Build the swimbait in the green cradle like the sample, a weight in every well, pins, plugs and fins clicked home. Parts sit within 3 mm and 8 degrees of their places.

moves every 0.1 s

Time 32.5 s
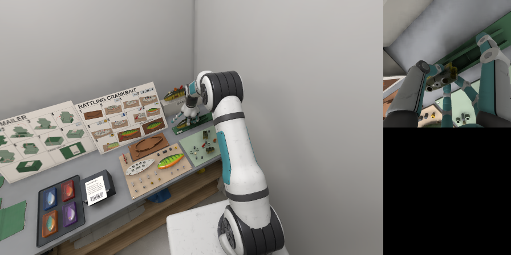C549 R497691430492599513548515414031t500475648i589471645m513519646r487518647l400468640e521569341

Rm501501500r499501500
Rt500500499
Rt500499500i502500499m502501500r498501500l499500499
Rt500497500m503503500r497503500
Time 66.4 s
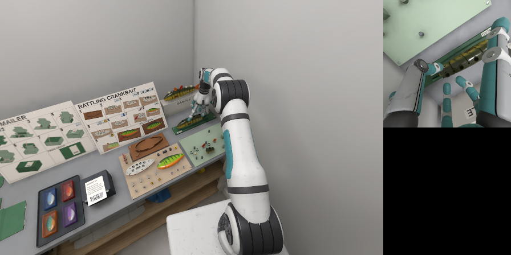C549 R515681436490599492441501581041t500472647i610464632m517523647r483523647l388464630e530580349

R511489462505474495500t500490500m506508500r495508500
R513493456505472494500t500489500i503499497m506509500r493509500
R513496454504472494500t500491500m505508500r494508500
R513499453503473494500
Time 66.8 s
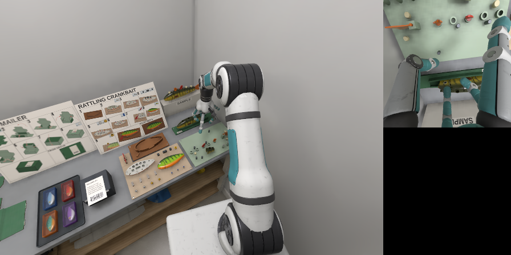C549 R520678418501600498413502549065t500459647i611464631m523533647r476533647l388464630e529561336

R513501453502473493500
R513502453502473492500m501501500
R513503453501473492500
R514504454500473492500
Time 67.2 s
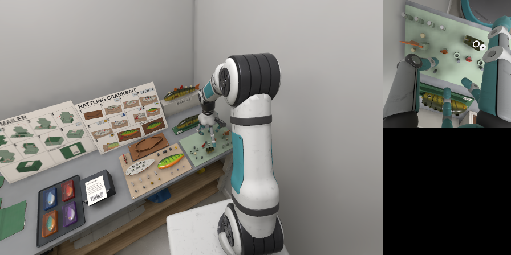C549 R526680398512599504401512510068t500458647i611464631m524534647r475534647l388464630e529549323

R513505456499473492500
R512506458498474491500
R510507466498477492500
R507508477498482494500
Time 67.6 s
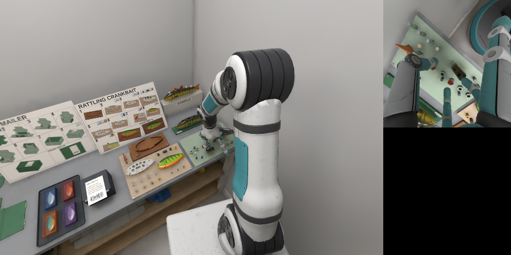C549 R530683382522597508407523473068t500458647i611464631m524534647r475534647l388464630e529543314

R504506487499489496500
R502502495500495498500
hold
R501499499
hold
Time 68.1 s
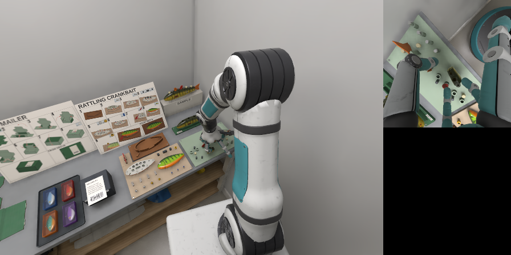C549 R531684380524597510410526466068t500458647i611464631m524534647r475534647l388464630e528542313

R501503499
R501508499500501500500
R501512499
R501513499
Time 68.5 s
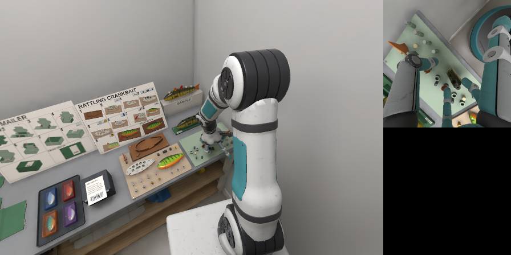C549 R531687380524597509409526467068t500458647i611464631m524534647r475534647l388464630e528544316

R501512499
R501510499
R501507500t500504500m498497500r503496500
R501504499t500508500m496494500r505493500
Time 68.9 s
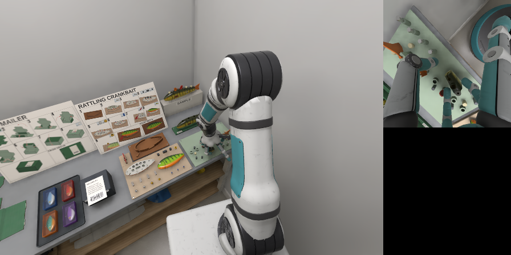C549 R531692380524597509409526467067t500459647i611464631m524534647r476534647l388464630e527546319

R501502499t500510500m494492500r506491500
Rt500511500m493491500r506491500
Rt500511500m493490500r507491500
Rt500506500m497495500r504495500
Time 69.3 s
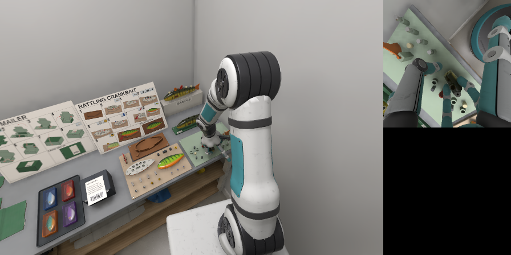C549 R531693380524597509409526467042t500472647i611464631m518524647r482524648l388464630e527546320

Rt500505500m500501499r501500499
Rt500502499i501500499m497498498r504497498l501500501
Rt500503498i498501502m496497498r504496498l505502504
Rt500503498i496501503m495495498r505495498l506502505
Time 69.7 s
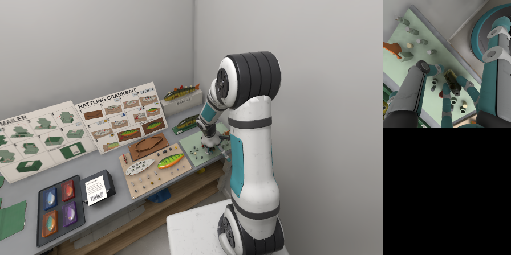C549 R531693380524597509409526467036t500477646i610464632m518522647r483521647l389464631e527546320

Ri496501503l506502505
Ri497501503l505502504
Ri495502504l506502504
Ri495502504l506502504
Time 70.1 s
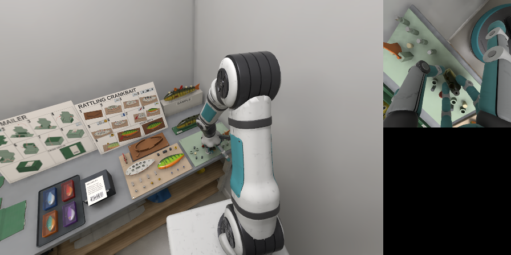C549 R531693380524597509409526467032t500479645i605466636m518520646r483518646l396467636e527546320

Ri497501502l505501503
Ri498500501l503501503
Ri498500501l503501502
Ri497501502
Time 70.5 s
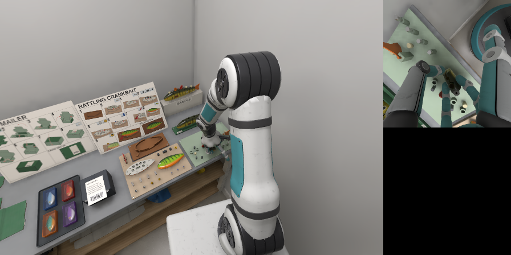C549 R531693380524597509409526467032t500479645i601467639m518520646r483518646l402468640e527546320

Ri497501502
R500495502
R500487506499499500500
R500480516499498499500
